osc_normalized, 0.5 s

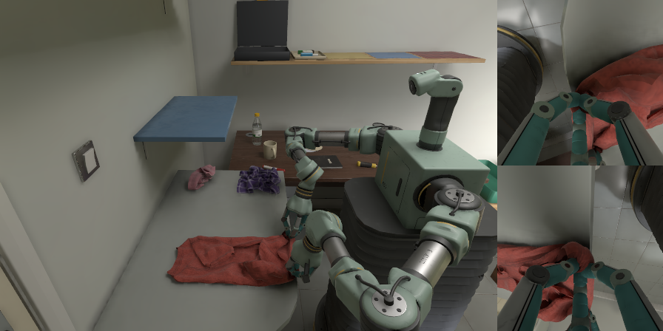R 415 -6 814, 25 29 -93, -86 51 -7, 0, tips 0 -9 147, 2 8 145, -6 4 148. L 414 164 811, 23 -20 -95, 92 36 15, 0, tips 0 5 147, 6 -3 148, -10 -7 148. Base. Camera 518 807 1543, 5 -88 -48, -100 -5 -2

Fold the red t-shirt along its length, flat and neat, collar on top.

[-0.002, -0.003, 0.005, -0.001, 0.002, 0.000, 0.57, 0.000, 0.000, 0.000, 0.000, 0.000, 0.000, 0.000, 0.000, 0.000, -0.008, 0.002, 0.001, -0.006, -0.012, 0.001, 0.52, 0.000, 0.000, 0.000, 0.000, 0.000, 0.000, 0.000, 0.000, 0.000, -0.411, 0.000, 0.000]
